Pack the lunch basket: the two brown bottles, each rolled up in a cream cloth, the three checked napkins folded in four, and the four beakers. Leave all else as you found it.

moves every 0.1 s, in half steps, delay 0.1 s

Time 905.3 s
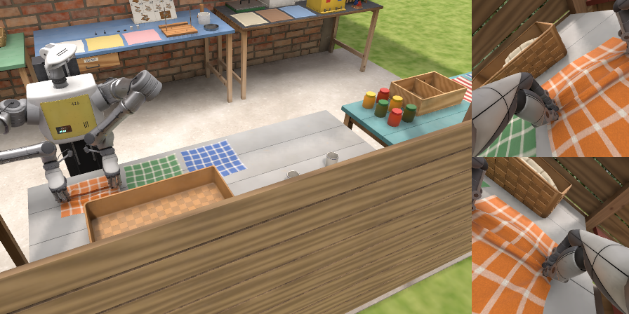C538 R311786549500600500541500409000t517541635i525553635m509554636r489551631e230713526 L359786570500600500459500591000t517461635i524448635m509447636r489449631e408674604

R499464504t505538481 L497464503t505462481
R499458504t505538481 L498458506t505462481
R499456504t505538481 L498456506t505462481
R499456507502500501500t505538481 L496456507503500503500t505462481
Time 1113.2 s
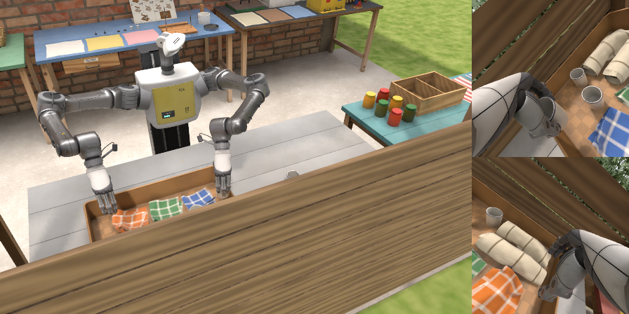C538 R384739496500600500541500409075t511505634i525596635m507597636r489597632e313685582 L482747524500600501491499600048t513484634i525423636m507416635r488422631e524689625

L468572491t499487499
L487582497t498487499r501503499e486538480
L496586502t498487498
L497584503500500500500t498487498
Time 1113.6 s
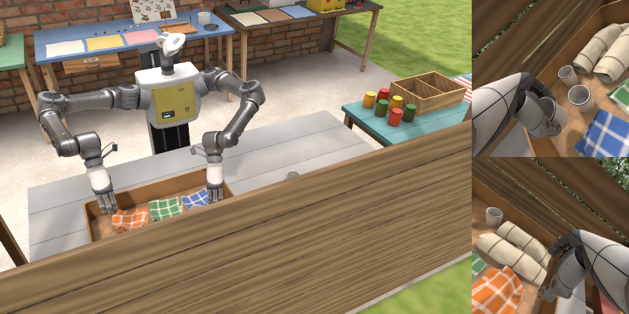C538 R384739496500600500541500409075t511505634i525596635m507597636r489597632e313685582 L477764522501600500493500600048t513484634i526423636m507416635r489422631e521696621

L499568504t498487498r500502500
L500546503t498487498
L502520504t498487498
L502506504t498487498
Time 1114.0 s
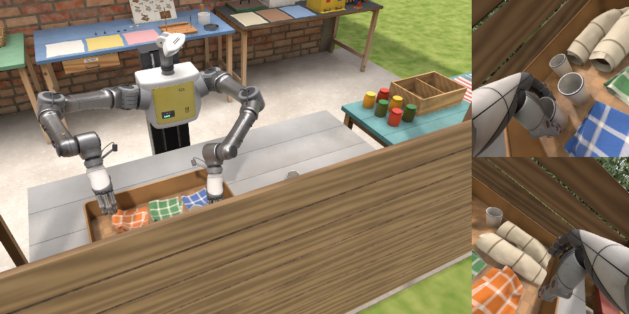C538 R384739496500600500541500409075t511505634i525596635m507597636r489597632e313685582 L477775522500600500493500600048t513484634i526423636m507416635r489422631e520701619

Lt498487498
Lt498487498
Lt498487498
L500500503t498487498
L500502503t498487498
L500502503t498487498m500502500
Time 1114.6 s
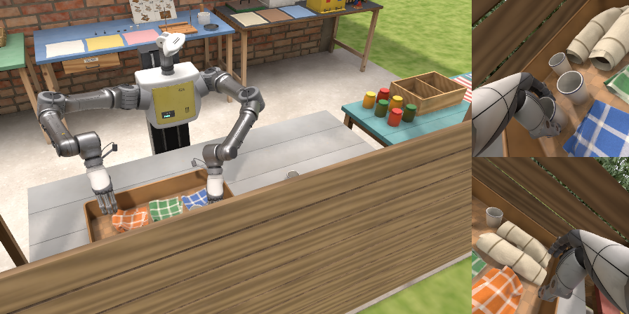C538 R384739496500600500541500409075t511505634i525596635m507597636r489597632e313685582 L477775522501600500493500600048t513484634i526423636m507416635r489422631e520702619

L500502503t498487498
L500502503t498487498
L500504503t498487498
L500506503t498487498
L500498503t498487498
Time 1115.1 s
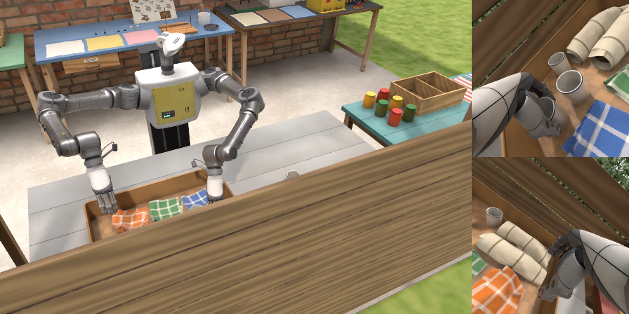C538 R384739496500600500541500409075t511505634i525596635m507597636r489597632e313685582 L477776522501600500493500600048t513483634i526423636m507416635r488421631e520702619

Lt498487499i498507499m500503500
Lt498487498
Lt498487498r501503499
Lt498487498
Lt498487498
Lt498490499i499506499m500502500r500502500
Lt499496500i500502500m500501500r500501500
Lt500501500i500499500m500499500r500499500
hold
Li500499500m500499500r500499500
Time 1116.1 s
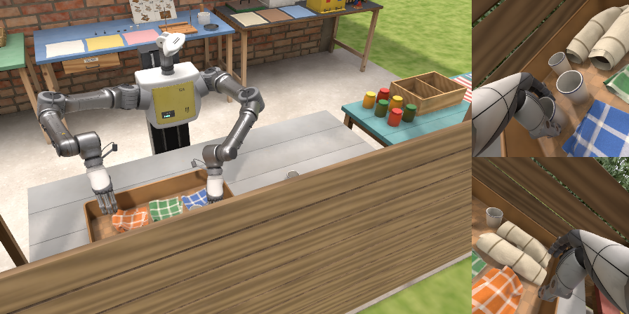C538 R384739496500600500541500409075t511505634i525596635m507597636r489597632e313685582 L477776522501600500493500600051t513485634i525421636m507415636r489420631e520702619

Lt500501500i500499500m500499500r500499500
Lt500502500i500497500m500497500r500497500
Lt499506500i500492500m500494500r500492500
Lt499508500i500487500m500491500r500488500
Lt499509500i500486500m500490500r500487500
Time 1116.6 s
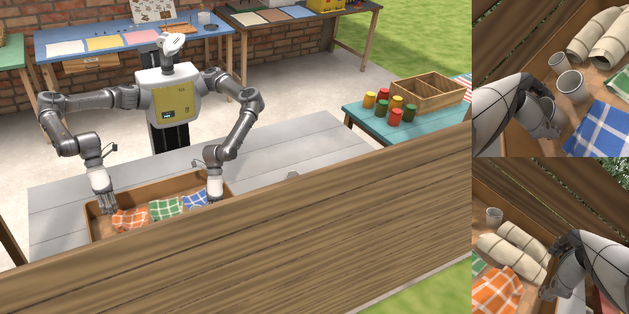C538 R384739496500600500541500409075t511505634i525596635m507597636r489597632e313685582 L477776522501600500493500600064t512491634i525413636m507409636r489412631e520702619

Lt499508500i500488500m500491500r500489500
Lt499504500m500495500r500493500
Lt500501500m500499500
hold
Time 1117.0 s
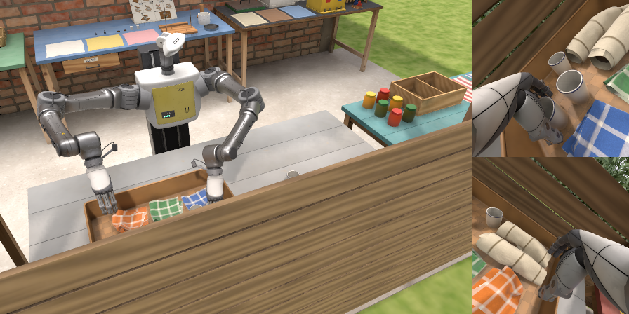C538 R384739496500600500541500409075t511505634i525596635m507597636r489597632e313685582 L477776522501600500493500600080t511497634i525401636m507401636r488401632e520702619

hold
L502476504t499503500i500496500m500496500r500496500
L502450504499500502500i500496500
L503422505i500497499
L505408510
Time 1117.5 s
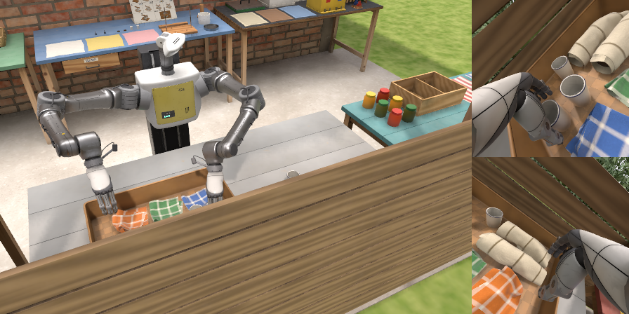C538 R384739496500600500541500409075t511505634i525596635m507597636r489597632e313685582 L477767522500600500493500600086t510500634i525398636m507397636r488397632e521698621

L520404517499498502500
L541418526499496502500
L563442537499494502500
L579464546497492500500
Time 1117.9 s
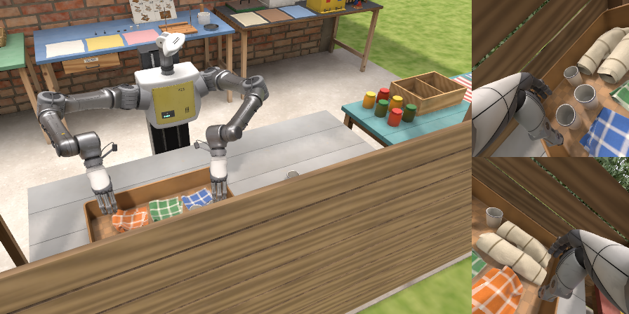C538 R384739496500600500541500409075t511505634i525596635m507597636r489597632e313685582 L485751527499600498490502600087t510500634i525397635m507397636r488397632e528689627

L588484551497492500500
L590494552498494499500
L590500552498494499500
L590500552497492500500
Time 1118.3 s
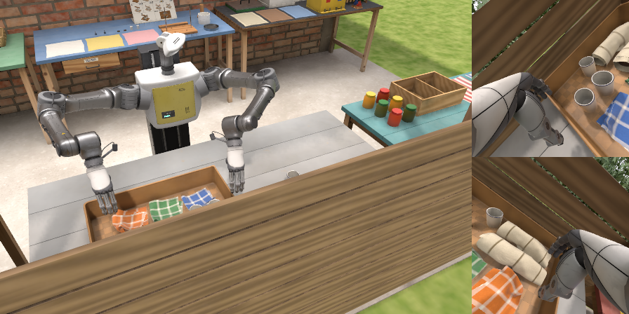C538 R384739496500600500541500409075t511505634i525596635m507597636r489597632e313685582 L503749537500600496485504599087t510500634i525397635m507397636r488397632e541687640

L590502552497492500500e549498560
L590502552498492499500
L589500549497494497500
L591502551496494499500
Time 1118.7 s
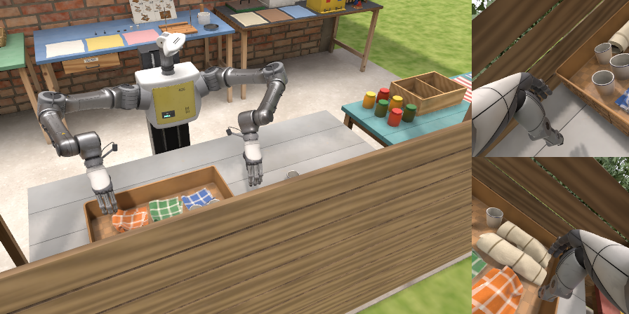C538 R384739496500600500541500409075t511505634i525596635m507597636r489597632e313685582 L521749547501600493480507598087t510500634i525397635m507397636r488397632e551686654

L591504551497494500500
L591504551498494499500
L589504549498494499500
L589506549497494500500
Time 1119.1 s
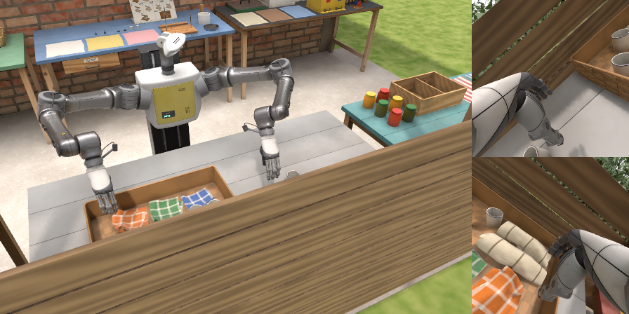C538 R384739496500600500541500409075t511505634i525596635m507597636r489597632e313685582 L540750556502600491476509597087t510500634i525397635m507397636r488397632e559688668

L588512551497494500500e525512558
L588518548496496499500e520510554
L580534544497496497500e519522545
L571550539e517532535
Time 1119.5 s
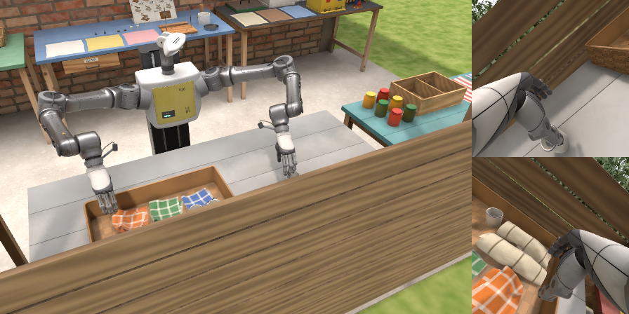C538 R384739496500600500541500409075t511505634i525596635m507597636r489597632e313685582 L557755566503599489473512596087t510500634i525397635m507397636r488397632e564691680

L554552530500498500500e512526523
L537538521e508522512
L517518511
L505504504498500499500
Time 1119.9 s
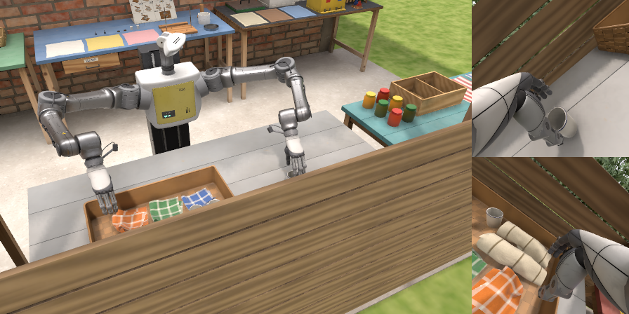C538 R385739496500600500541500409075t511505634i525596635m507597636r489597632e313685582 L566763570503599489472512595087t510500634i525397635m507397636r488397632e566695684

L499498502
hold
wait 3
L497500500
hold
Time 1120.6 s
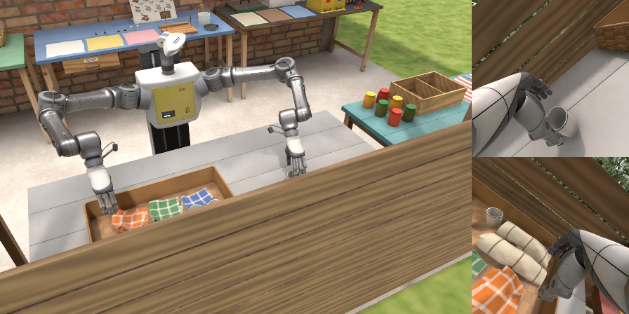C538 R384739496500600500541500409075t511505634i525596635m507597636r489597632e313685582 L566763570503599488472512595087t510500634i525397635m507397636r488397632e566695684

hold
hold
L499516502
L499534502
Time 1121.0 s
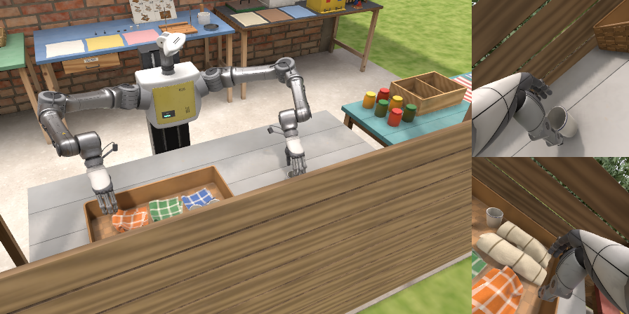C538 R384739496500600500541500409075t511505634i525596635m507597636r489597632e313685582 L566764570503599488472512595087t510500634i525397635m507397636r488397632e566696684

L500544503
L500542503
L500542503
L499538502
